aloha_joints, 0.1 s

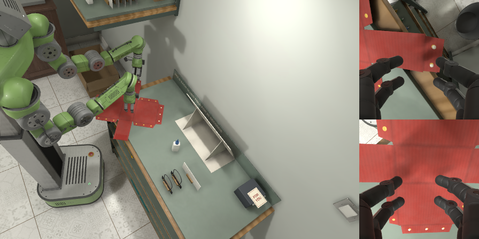R joints -37 4 69 32 49 -129 4, 475 113 907, 1 6 -100, 18 98 7, 48, tips 18 -32 147, 18 32 147, -18 32 147, -18 -32 147. L joints 30 19 49 33 70 -144 -72, 531 396 883, -5 -27 -96, 22 94 -27, 48, tips 18 32 146, 18 -32 146, -18 -32 146, -18 31 146. Torso joints 707. Base. Camera 460 -813 2108, 21 55 -81, 98 -16 15
[0.518, 0.337, 0.853, 0.570, 1.213, -2.506, -1.265, 0.38, 0.018, 0.032, 0.146, 0.018, -0.032, 0.146, -0.018, -0.032, 0.146, -0.018, 0.031, 0.146, -0.643, 0.073, 1.209, 0.561, 0.853, -2.247, 0.066, 0.38, 0.018, -0.032, 0.147, 0.018, 0.032, 0.147, -0.018, 0.032, 0.147, -0.018, -0.032, 0.147, 0.707, 0.000, 0.000, 0.000]

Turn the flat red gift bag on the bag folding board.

[0.553, 0.349, 0.864, 0.536, 1.238, -2.543, -1.276, 0.38, 0.018, 0.032, 0.147, 0.018, -0.032, 0.146, -0.018, -0.032, 0.147, -0.018, 0.032, 0.146, -0.718, 0.171, 1.182, 0.469, 0.831, -2.260, 0.182, 0.39, 0.018, -0.032, 0.147, 0.018, 0.032, 0.147, -0.018, 0.032, 0.147, -0.018, -0.032, 0.147, 0.707, 0.000, 0.000, 0.000]
